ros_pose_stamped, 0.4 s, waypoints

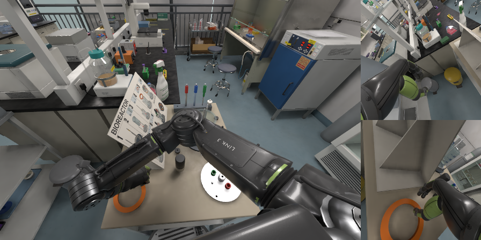R 319 93 48, 0 -1 -100, 57 -82 1, 36, tips 15 21 125, 23 72 126, 7 72 126, -10 40 66, -22 39 60. L 424 387 425, 0 1 -100, -100 0 0, 32, tips 15 -23 124, 21 -71 125, 4 -70 125, -12 -71 121, -27 -72 109. Base. Head -15 46. Camera 101 -16 584, 67 -18 -72, -26 -97 0
right_pose: {position: {x: 0.3192, y: 0.0935, z: 0.0483}, orientation: {x: 0.954, y: 0.299, z: 0.001, w: 0.004}}
right_gripper: {position: 0.0356}
right_thumb: {thumb_x: 0.0150, thumb_y: 0.0214, thumb_z: 0.1245}
right_index: {index_x: 0.0235, index_y: 0.0719, index_z: 0.1257}
right_middle: {middle_x: 0.0067, middle_y: 0.0722, middle_z: 0.1255}
right_ring: {ring_x: -0.0098, ring_y: 0.0402, ring_z: 0.0660}
right_little: {little_x: -0.0216, little_y: 0.0388, little_z: 0.0596}
left_pose: {position: {x: 0.4240, y: 0.3873, z: 0.4249}, orientation: {x: -0.706, y: 0.708, z: 0.004, w: 0.004}}
left_gripper: {position: 0.0319}
left_thumb: {thumb_x: 0.0149, thumb_y: -0.0233, thumb_z: 0.1241}
left_index: {index_x: 0.0207, index_y: -0.0705, index_z: 0.1255}
left_middle: {middle_x: 0.0040, middle_y: -0.0700, middle_z: 0.1250}
left_ring: {ring_x: -0.0122, ring_y: -0.0707, ring_z: 0.1211}
left_little: {little_x: -0.0273, little_y: -0.0725, little_z: 0.1089}
base: {forward: 0.0000, left: 0.0000, turn_left: 0.000}
head: {pan: -0.260, tilt: 0.803}

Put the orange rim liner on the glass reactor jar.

right_pose: {position: {x: 0.3225, y: 0.0966, z: 0.0142}, orientation: {x: 0.954, y: 0.299, z: 0.003, w: 0.003}}
right_gripper: {position: 0.0358}
right_thumb: {thumb_x: 0.0151, thumb_y: 0.0213, thumb_z: 0.1245}
right_ring: {ring_x: -0.0099, ring_y: 0.0403, ring_z: 0.0660}
right_little: {little_x: -0.0213, little_y: 0.0390, little_z: 0.0590}
left_pose: {position: {x: 0.4241, y: 0.3870, z: 0.4249}, orientation: {x: -0.706, y: 0.708, z: 0.004, w: 0.004}}
left_gripper: {position: 0.0320}
left_thumb: {thumb_x: 0.0155, thumb_y: -0.0237, thumb_z: 0.1240}
left_little: {little_x: -0.0273, little_y: -0.0726, little_z: 0.1089}
base: {forward: -0.0001, left: -0.0002, turn_left: 0.000}
head: {pan: -0.257, tilt: 0.803}
